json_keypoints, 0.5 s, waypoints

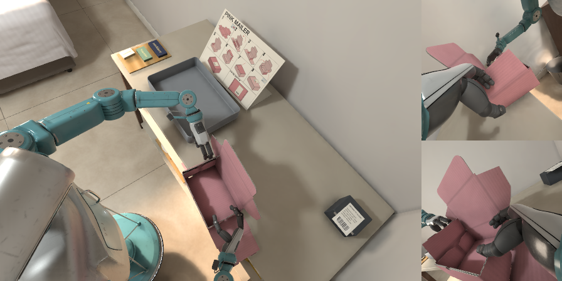R 491 -212 881, 19 97 -17, 98 -17 10, 58, tips 18 12 125, 21 84 126, 6 86 125. L 568 34 915, -3 -28 -96, 12 95 -28, 57, tips 15 -11 124, 21 -82 125, 4 -83 125. Base. Camera 304 -245 1767, 34 31 -89, 79 -60 9
{"right": {"points": [468.8, -327.7, 901.0, 452.9, -204.9, 876.5, 529.8, -218.3, 884.7], "thumb": [18.4, 11.5, 124.6], "index": [20.7, 84.3, 125.6], "middle": [5.5, 85.7, 125.4]}, "left": {"points": [572.0, 67.9, 1029.8, 572.8, 70.9, 903.9, 563.2, -2.1, 925.4], "thumb": [15.2, -11.1, 124.1], "index": [20.9, -82.4, 125.0], "middle": [3.6, -83.3, 125.1]}, "base": [0.0, 0.0, 0.000]}

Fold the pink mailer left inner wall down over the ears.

{"right": {"points": [471.1, -326.7, 897.1, 452.3, -203.5, 872.2, 534.4, -217.7, 881.2], "thumb": [11.1, 5.3, 123.9], "index": [20.6, 84.7, 125.6], "middle": [3.0, 84.2, 125.3]}, "left": {"points": [572.6, 66.4, 1029.6, 572.7, 71.0, 903.7, 563.4, -2.3, 924.4], "thumb": [15.1, -11.3, 124.1], "index": [21.0, -82.2, 125.0], "middle": [4.7, -83.3, 125.1]}, "base": [0.6, 0.0, 0.000]}
